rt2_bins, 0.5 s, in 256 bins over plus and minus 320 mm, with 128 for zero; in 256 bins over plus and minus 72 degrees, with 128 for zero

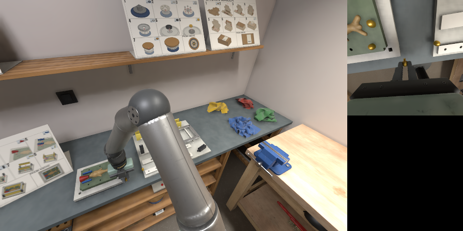R 446 186 916, -10 -1 -100, -6 -100 2, 12. Base. Camera 11 114 1604, 73 -33 -60, -41 -91 0

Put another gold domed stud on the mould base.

0 130 140 132 129 162 197 255 128 128 128
